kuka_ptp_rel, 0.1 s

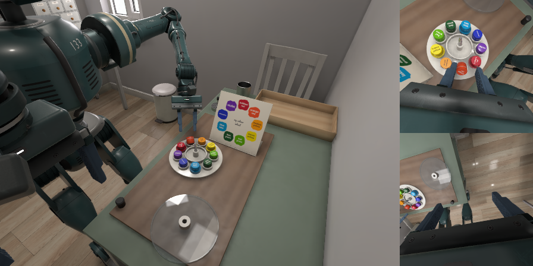R joints 116 47 -91 98 -69 105 -126, 438 -221 338, 0 0 -100, 0 -100 0, 110. L joints 19 95 -47 137 82 -32 -16, 324 246 93, 32 -49 -81, -84 -55 0, 42. Torso joints 369. Base. Camera 653 -244 566, -38 67 -64, 87 49 0

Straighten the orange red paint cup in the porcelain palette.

R: PTP_REL {A1 0.00, A2 0.05, A3 0.00, A4 0.04, A5 0.00, A6 -0.01, A7 -0.01}
L: PTP_REL {A1 0.11, A2 0.19, A3 -3.11, A4 0.55, A5 -10.37, A6 3.32, A7 10.57}
